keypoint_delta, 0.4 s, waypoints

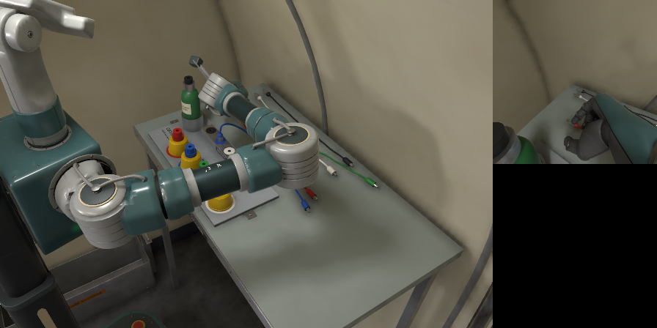R -66 714 1048, -33 83 45, 73 -8 68, 13, tips 15 27 124, 15 67 126, 7 44 74, -10 40 66, -21 39 60. Base. Camera 794, 0 67 74, 100 0 0

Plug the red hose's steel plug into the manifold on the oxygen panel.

R533541508486471539503476532t500500500i500500500m500500500r500500500l500500500
